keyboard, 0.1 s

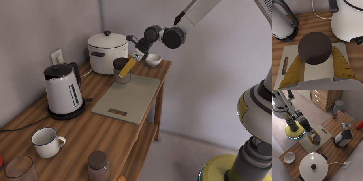R -64 526 931, -56 82 11, 21 1 98, 86. Camera 644, 0 57 82, 100 -1 0

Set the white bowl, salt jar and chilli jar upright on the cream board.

> d4 f7 w15 e1 x10
